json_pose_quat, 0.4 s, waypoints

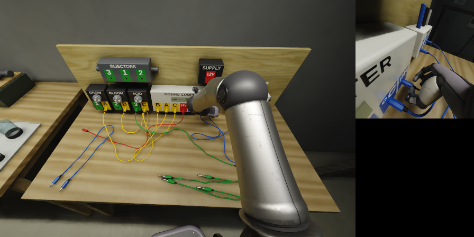R 607 -287 67, 53 -10 -84, -28 -96 -6, 8, tips 12 24 91, 15 52 93, 6 38 54, -8 36 47. Base. Head -12 48. Camera 129 -18 602, 65 -14 -74, -21 -98 0
{"arm": {"position": [0.607, -0.287, 0.067], "rotation": [0.008, 0.949, -0.144, 0.279], "gripper": 0.008, "thumb": [0.012, 0.024, 0.091], "index": [0.015, 0.052, 0.093], "middle": [0.006, 0.038, 0.054], "ring": [-0.008, 0.036, 0.047]}, "base": [0.000, 0.000, 0.000], "head": [-0.209, 0.836]}

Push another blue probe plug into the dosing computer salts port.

{"arm": {"position": [0.491, -0.259, 0.112], "rotation": [0.015, 0.935, -0.143, 0.325], "gripper": 0.014, "thumb": [0.013, 0.021, 0.091], "index": [0.014, 0.058, 0.092], "middle": [0.006, 0.037, 0.062], "ring": [-0.008, 0.034, 0.055]}}
